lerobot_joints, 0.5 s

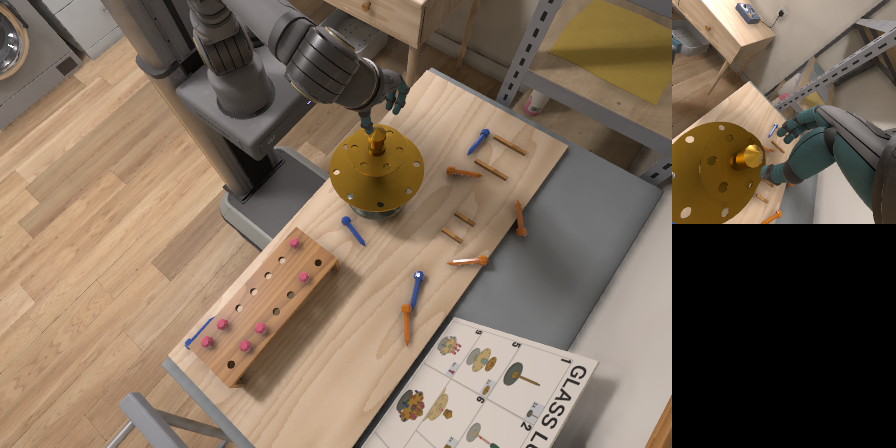R joints 24 18 13 72 32 91 -99, 477 -3 287, 7 -2 -100, 7 100 -2, 42, tips 13 12 105, 20 67 105, 5 67 105. Torso joints 524. Base. Camera 707 -325 804, -30 24 -92, 76 64 -8
{"j1.pos": 24.2, "j2.pos": 18.1, "j3.pos": 12.8, "j4.pos": 72.4, "j5.pos": 32.2, "j6.pos": 91.4, "j7.pos": -98.7, "grip.pos": 53, "thumb_x.pos": 12.6, "thumb_y.pos": 11.7, "thumb_z.pos": 104.8, "index_x.pos": 19.7, "index_y.pos": 66.8, "index_z.pos": 105.4, "middle_x.pos": 5.1, "middle_y.pos": 66.6, "middle_z.pos": 105.1, "t1.pos": 524.0, "forward.pos": 0.0, "left.pos": 0.0, "turn_left.pos": 0.0}

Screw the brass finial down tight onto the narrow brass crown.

{"j1.pos": 24.3, "j2.pos": 22.3, "j3.pos": 13.4, "j4.pos": 68.5, "j5.pos": 31.3, "j6.pos": 97.2, "j7.pos": -100.2, "grip.pos": 53, "thumb_x.pos": 12.7, "thumb_y.pos": 11.4, "thumb_z.pos": 104.8, "index_x.pos": 19.7, "index_y.pos": 66.9, "index_z.pos": 105.4, "middle_x.pos": 5.1, "middle_y.pos": 67.3, "middle_z.pos": 105.1, "t1.pos": 524.0, "forward.pos": -0.1, "left.pos": 0.1, "turn_left.pos": 0.0}
